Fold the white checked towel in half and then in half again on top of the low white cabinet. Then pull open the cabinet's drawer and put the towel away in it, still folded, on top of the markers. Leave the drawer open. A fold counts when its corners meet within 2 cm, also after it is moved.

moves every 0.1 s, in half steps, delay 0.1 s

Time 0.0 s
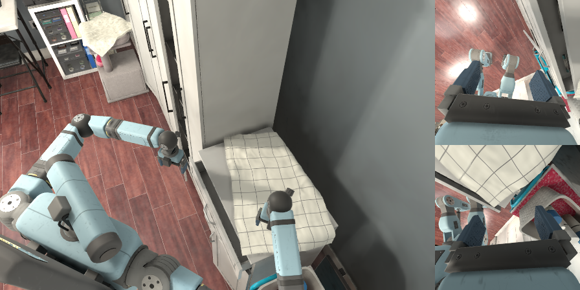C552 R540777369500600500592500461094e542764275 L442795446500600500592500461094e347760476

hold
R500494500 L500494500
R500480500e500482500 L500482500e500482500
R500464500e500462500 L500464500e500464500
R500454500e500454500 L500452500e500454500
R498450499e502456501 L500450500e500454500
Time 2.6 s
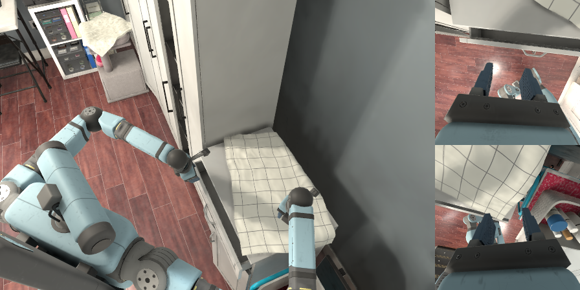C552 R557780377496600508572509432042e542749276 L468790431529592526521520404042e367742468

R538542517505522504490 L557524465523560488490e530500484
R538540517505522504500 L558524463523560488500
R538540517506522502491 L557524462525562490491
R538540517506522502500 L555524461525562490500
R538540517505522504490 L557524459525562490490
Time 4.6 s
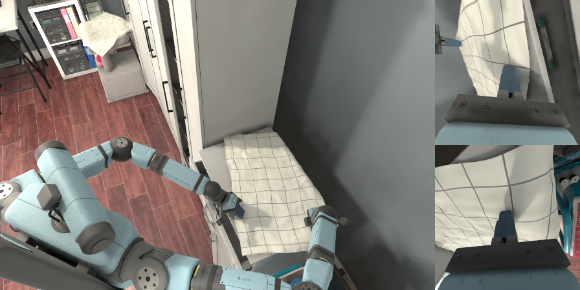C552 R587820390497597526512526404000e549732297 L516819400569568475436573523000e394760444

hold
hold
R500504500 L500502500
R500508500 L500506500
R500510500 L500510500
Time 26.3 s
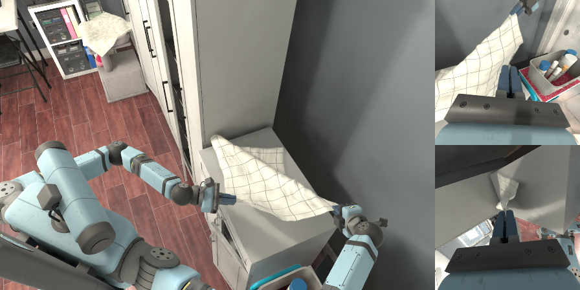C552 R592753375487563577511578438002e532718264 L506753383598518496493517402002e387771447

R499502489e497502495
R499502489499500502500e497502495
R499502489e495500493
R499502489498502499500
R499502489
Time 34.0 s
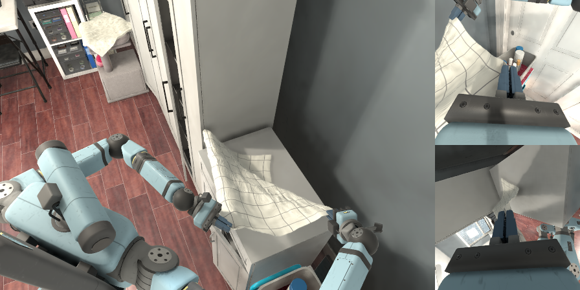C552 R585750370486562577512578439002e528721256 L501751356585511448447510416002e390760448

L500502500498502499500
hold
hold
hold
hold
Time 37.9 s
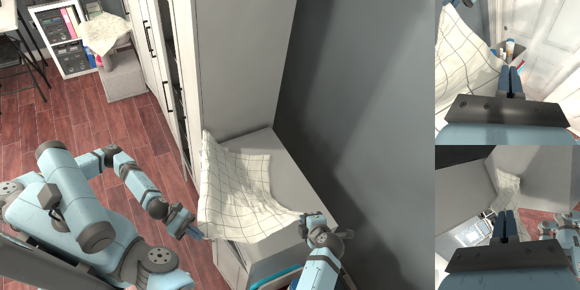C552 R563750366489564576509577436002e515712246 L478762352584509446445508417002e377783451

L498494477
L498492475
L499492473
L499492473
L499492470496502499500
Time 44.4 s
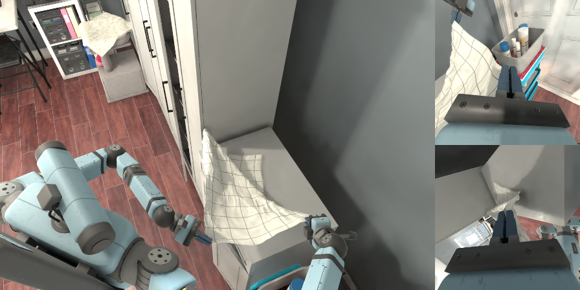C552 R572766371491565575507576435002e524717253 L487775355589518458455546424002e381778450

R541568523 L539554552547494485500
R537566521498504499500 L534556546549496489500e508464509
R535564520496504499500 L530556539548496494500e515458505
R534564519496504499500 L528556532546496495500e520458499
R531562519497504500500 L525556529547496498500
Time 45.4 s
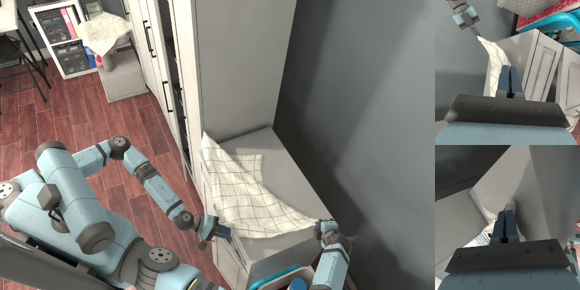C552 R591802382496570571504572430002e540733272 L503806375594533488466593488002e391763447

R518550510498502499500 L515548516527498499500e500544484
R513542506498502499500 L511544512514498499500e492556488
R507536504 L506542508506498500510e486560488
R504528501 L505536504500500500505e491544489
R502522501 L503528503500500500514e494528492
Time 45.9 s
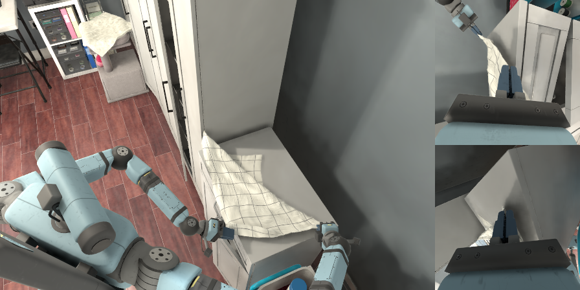C552 R594813384497570571504571430002e543738277 L506818377594534494466594500010e389776443

R502514501 L502516501
R502506501 L499504502500500500520
R500502500 L496500499
L493498499500500500506
L484496500
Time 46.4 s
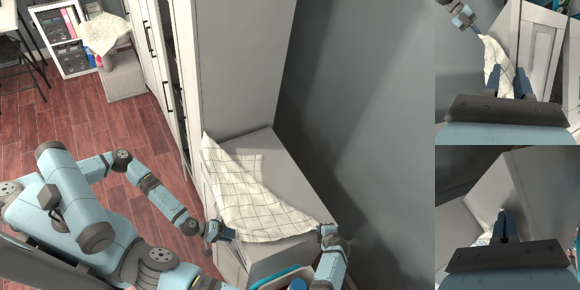C552 R595815384497570571504571430002e543739278 L505820378594534494466594500033e388778443

L476494500500500500503
L469494499
L465494501500500500503
L465492501
L467492501
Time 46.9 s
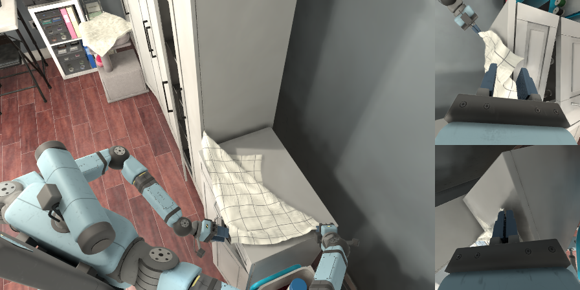C552 R594815384497570571504571430002e543739278 L497818378594534494466594500039e383778448

L476496500
L484498500
hold
L497500500
Le502496501
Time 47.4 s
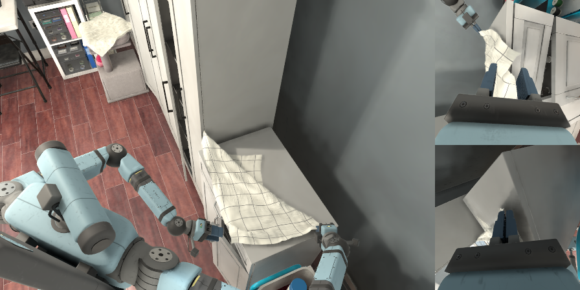C552 R594815384497570571504571430002e543739278 L493818378594534494466594500039e381778450

hold
hold
hold
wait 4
R499500502 L492496512503500500500
L482492527509498502500
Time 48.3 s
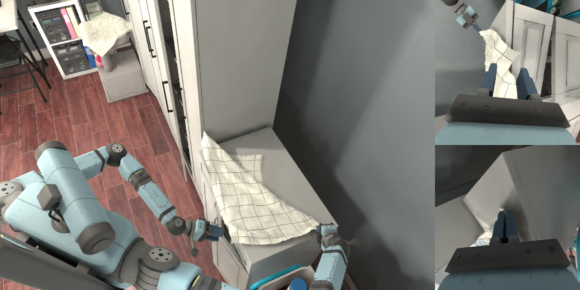C552 R594815384497570571504571430002e543739278 L492817379594534494466594501039e381777451

L468490549515498505500
L455486567519498506500e471438546
L442480585526496507500
L433476596530496508500
L431476601530496508500
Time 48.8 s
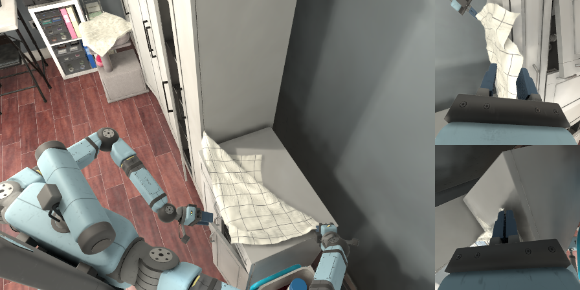C552 R594815384497570571504571430002e543739278 L479812398592539504461590519039e371760464

L429476603530496508500e439416545
L429474603533494508500e439410540
L431474601533494508500
L431476601532496509500
L431476604532496509500e431424522
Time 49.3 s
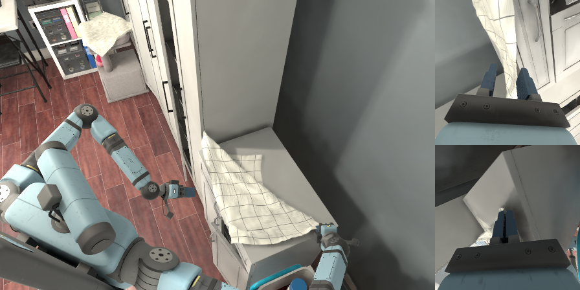C552 R594815384497570571504571430002e543739278 L459806426589542521454577543039e352738475

L435476605530496508500e430428516
L441476605530496508500e433438510
L451480611530494508500e438446507
L460484616530494508500e446454504
L470488620529496506500e449474504
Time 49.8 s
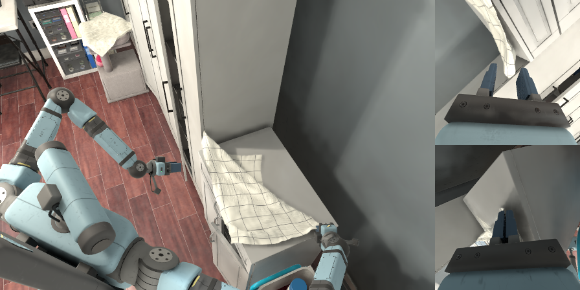C552 R594815384497570571504571430002e543739278 L444800456584539536447558561039e334722478

L479490622529496506500e442500508
L480492623529496506500e437524512
L480492623528496508500e451522508
L482492625529494506500e461518506
L483490623529494506500e464526505
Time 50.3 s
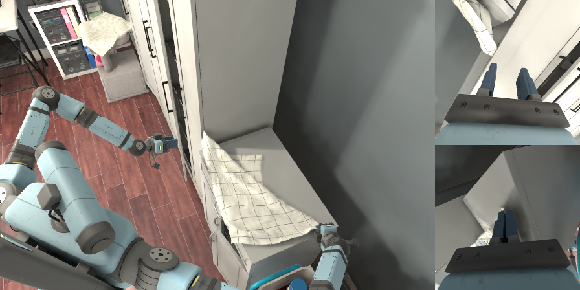C552 R594815384497570571504571430002e543739278 L439797491580533549441536572039e320725480

L482492622528496508500e473520503
L480492623529496506500e486508501
L482490622529496506500e487520502
L483490617529496506500e483538504
L484492608524496505500e489538504
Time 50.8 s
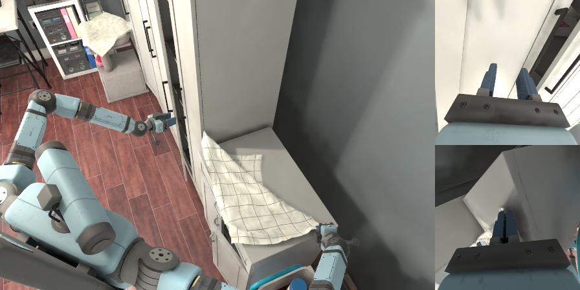C552 R594815384497570571504571430002e543739278 L434795521577524559437514576039e316729480

L485492590520496504500e496526502
L490494563516498503500e504514501
L494496540509498502500e504512501
L499498520504498501500e504510501
Le500504500
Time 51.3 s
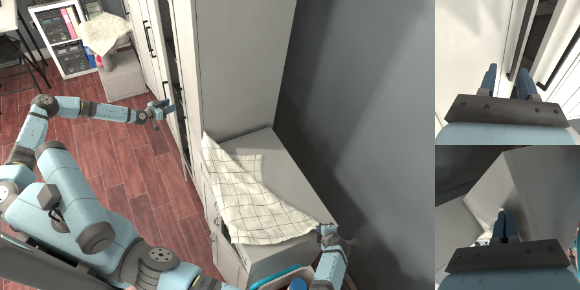C552 R594815384497570571504571430002e543739278 L432793541575518564435500576039e315736481

hold
hold
L505502510501508498500
L509504521503516497497
L507508525501520496500
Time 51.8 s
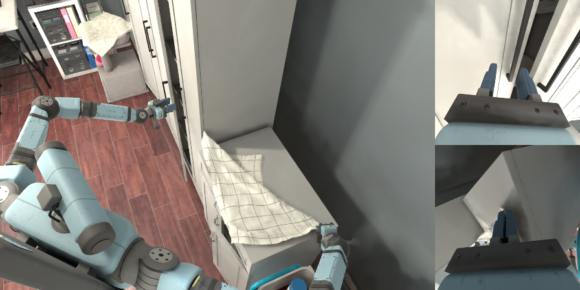C552 R594815384497570571504571430002e543739278 L433794543578516560439500579039e314741481

L514506520501522496500
L516506522503522497500
L518504519501516498500e490638475
L514504515501510498500e505646464
L500504518501504498500e513634458
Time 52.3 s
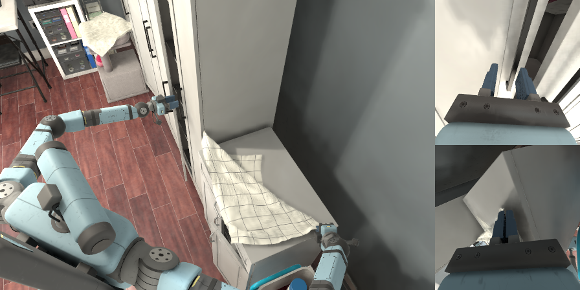C552 R594815384497570571504571430002e543739278 L437795548587515547453501588036e311765478

R501500498 L496506520e521598463
L503506515503502500497e529564472
L518502513501504498497
L528502516501502498489
L529502512
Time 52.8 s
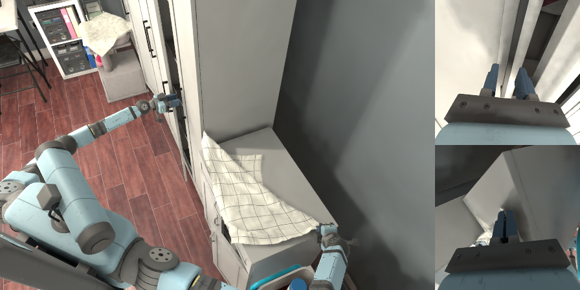C552 R594815384497570571504571430002e543739278 L439797553589514544455500590024e321789469

L520502507
L509500505
R499500502
L503500500
L503500500500500500485
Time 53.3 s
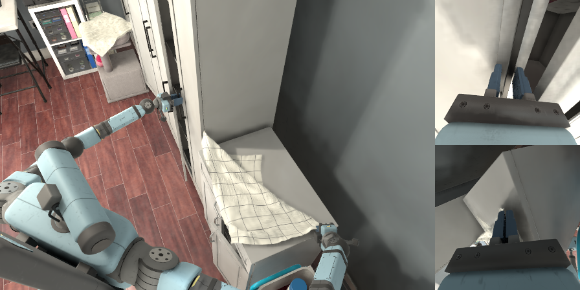C552 R594815384497570571504571430002e543739278 L442797554589514544455500589024e325790469

L500500500
R500498500
hold
hold
L501500498500500500495
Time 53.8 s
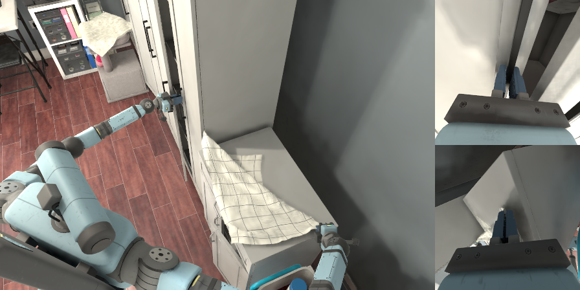C552 R594815384497570571504571430002e543739278 L442797554589514544455500589010e325790469

L501500498500500500495
L501500498500500500495
hold
hold
hold
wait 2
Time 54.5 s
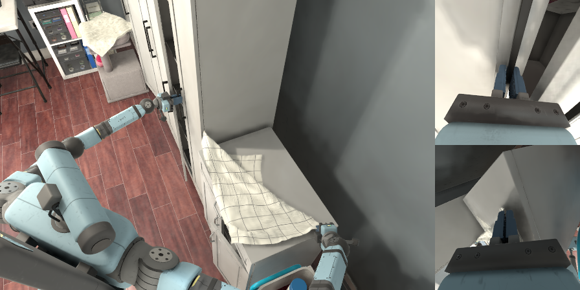C552 R594815384497570571504571430002e543739278 L442797554589514544456500590010e325790469

L501500498500498500500
L498500496500496500500
L492500493500492500500
L485496490500488500500
L485498487500490500500
L492500491499496502500
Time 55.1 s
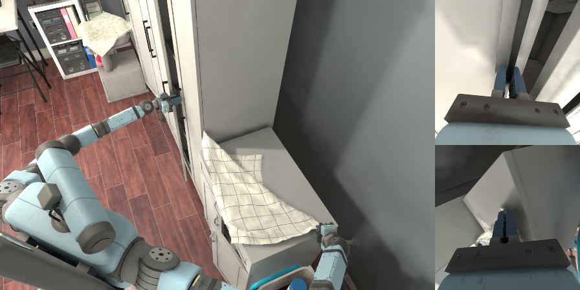C552 R594815384497570571504571430002e543739278 L440797553586513549451500587010e318782473

hold
R501502498
hold
L506500500
L515498492e503458515
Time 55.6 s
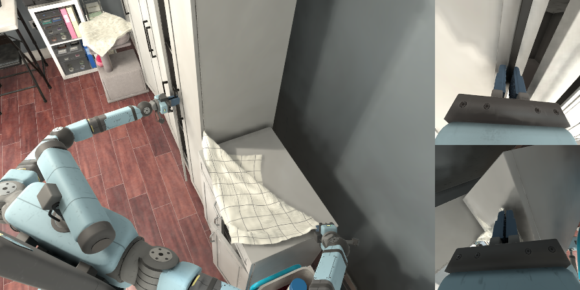C552 R594815384497570571504571430002e543739278 L439797553586513550450500587010e316779474

L529494475498502499500e514406530
L524496473497500500500e520366535
L497498479497494503500e518354529
L476498476497488503500e508378518
L468498472497482503500
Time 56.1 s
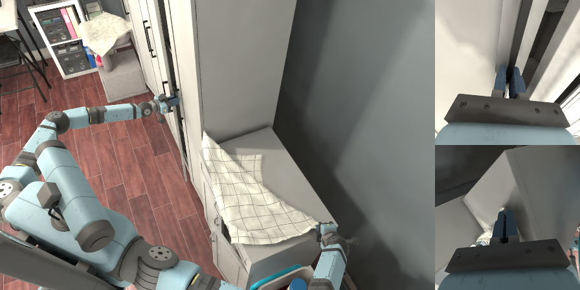C552 R594815384497571571504571430002e543739278 L437797552584513553446500584010e317751481

L470498471497480503500
L471498472499482502500
L477498475499484502500
L484498481499488502500
L494498489499494502500
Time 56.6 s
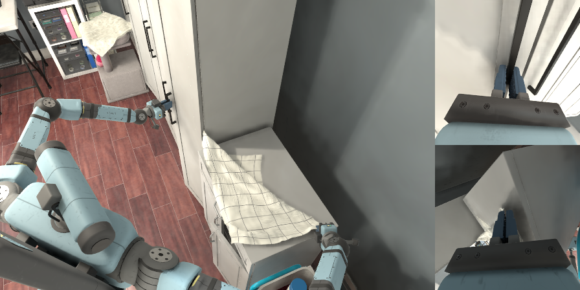C552 R594815384497570571504571430002e543739278 L428797545574514566433500575010e314739481

hold
hold
hold
L503498497499498502500
L497498492499494502500
L487498481499488502500
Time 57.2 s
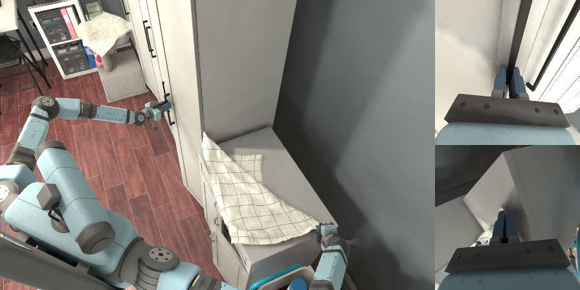C552 R594815384497570571504571430002e543739278 L427797544573514567432500573010e314738481

L477498469499482502500
L469496460499476502500
L467496453499474502500
L469496450500474500500
L471496448500474500500
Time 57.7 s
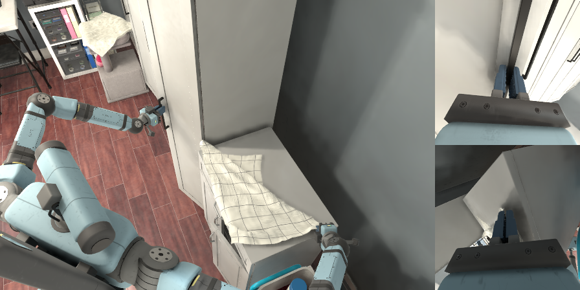C552 R594815384497570571504571430002e543739278 L418797535558515580419500558010e311733481

L475496446500474500500
L478496446502474501500
L481494446502474501500
L485494444502474501500
L486494443502474501500
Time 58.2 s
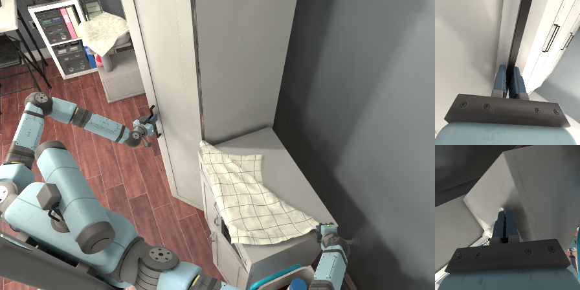C552 R594815384497570571504571430002e543739278 L410797520536515592407500536010e311734481

L489494443502474501500
L492494442502474501500
L495494451502478501500
L497494463502484501500
L501494480
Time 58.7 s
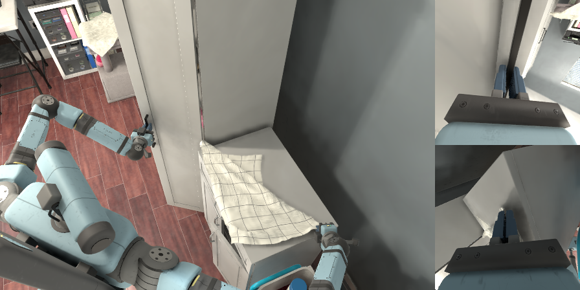C552 R594815384497570571504571430002e543739278 L406797506515515598401500515010e317738481

hold
L503494500502498501500
hold
hold
R500496494
R499490486497500500500
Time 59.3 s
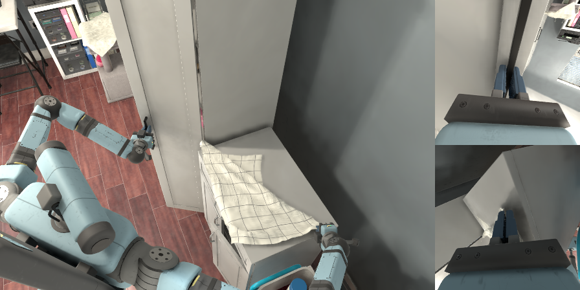C552 R594815383497570571504571430002e543739277 L406797504513515598401500513010e317738481

R498480472
R497472458494500500500
R495466451493500502500
R494464449493500502500 L503494500
R494464449493500499500
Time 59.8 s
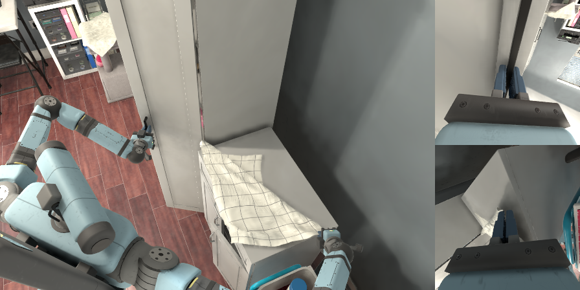C552 R593807373497574567503567426002e539731270 L406797504513515598401500513010e317738481

R496466449493500499500
R496474449494500500500
R496482449494500500500
R495488451494500500500
R497490452496500502500
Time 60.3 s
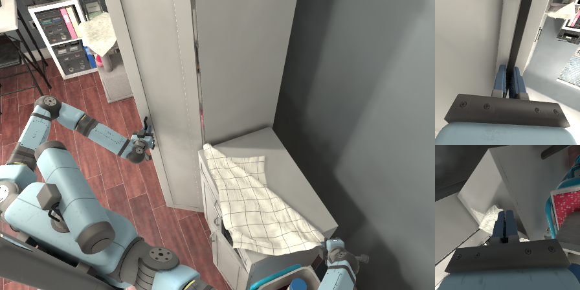C552 R591800359497578563504563422002e532722262 L406797504513515598401500513010e317738481

R497492452496500502500
R497494452494500500500
R497492455496500499500
R498492456496500499500
R499496465
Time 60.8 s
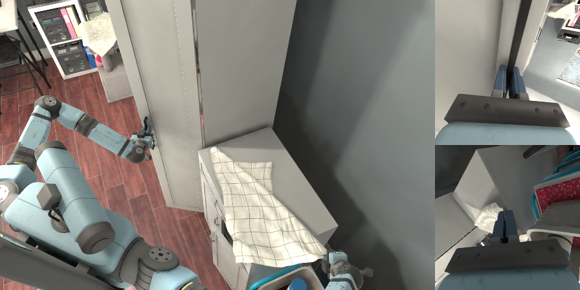C552 R590798346497580560504560420002e527717256 L406797504513515598401500513010e317738481

R500498476
R499500489499500502500
hold
hold
hold
